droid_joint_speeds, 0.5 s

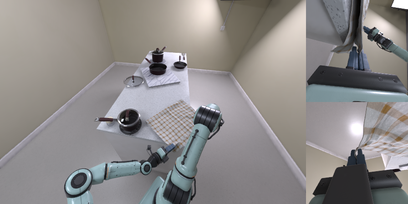R joints 77 18 -11 96 44 18 131, 35 -756 920, 14 -52 -84, 97 26 0, 6. L joints -12 82 47 118 -30 -27 -147, 103 -364 926, -21 -96 -17, -2 -16 99, 5. Torso joints 332. Camera 9 -61 1623, 48 -54 -69, -75 -67 0

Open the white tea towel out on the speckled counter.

[0.00, 0.02, -0.01, -0.01, -0.01, 0.02, 0.01, 0.94, 0.01, 0.04, -0.01, 0.00, -0.06, -0.03, 0.00, 1.00, 0.000]
